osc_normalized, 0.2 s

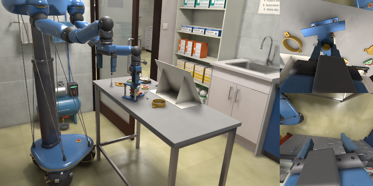R 707 -448 343, 0 0 -100, 94 -35 0, 94. L 691 30 134, 0 0 -100, -76 65 0, 36. Base. Camera 1282 -1527 648, -31 89 -34, 94 35 4

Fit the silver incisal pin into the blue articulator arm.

[0.000, 0.000, 0.000, 0.000, 0.000, 0.000, -1.00, -0.010, 0.005, 0.078, 0.000, 0.001, 0.014, 0.23, 0.000, 0.000, 0.000]
